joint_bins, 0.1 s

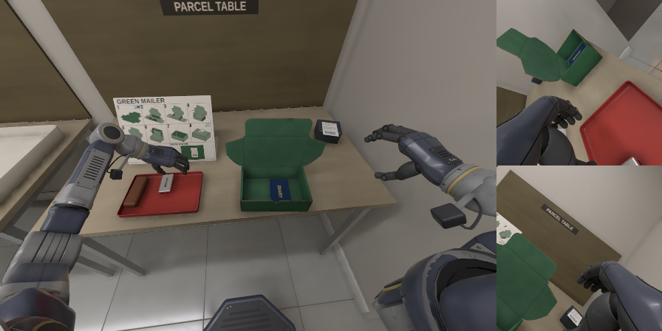R joints 80 32 -15 131 76 -91 -15, 382 -350 1149, 64 11 -76, 75 13 65, 75, tips 15 2 124, 21 92 125, 4 92 125, -12 92 122, -27 93 107. L joints 40 61 -54 62 84 -87 -88, 586 225 933, 25 -3 -97, 5 100 -2, 67, tips 15 -6 124, 21 -88 126, 4 -88 125, -12 -88 121, -28 -90 109. Torso joints 588. Base. Head -6 47. Camera 112 -9 1448, 68 -8 -73, -11 -99 0

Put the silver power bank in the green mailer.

128 128 128 128 128 128 128 199 128 128 128 128 128 128 128 128 128 128 128 128 128 128 128 126 136 128 107 131 125 120 178 128 128 128 128 128 128 128 128 128 128 128 128 128 128 128 128 128 128 128 128 128
